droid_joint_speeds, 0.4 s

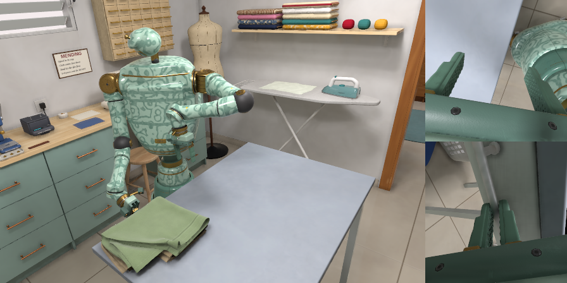R joints 18 -6 -9 62 75 -52 -159, 513 1 748, 48 74 -47, 26 39 88, 10. L joints 92 41 -105 137 106 -106 100, 315 165 962, 7 12 -99, -53 -84 -14, 80. Torso joints 366. Base. Camera 1455 448 1598, -89 -12 -43, -11 99 -5

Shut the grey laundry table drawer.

[0.03, -0.02, -0.01, -0.03, -0.02, 0.02, 0.00, 0.94, 0.00, 0.00, 0.00, 0.00, 0.00, 0.00, -0.01, 0.27, 0.000, 0.000, 0.000, 0.000]
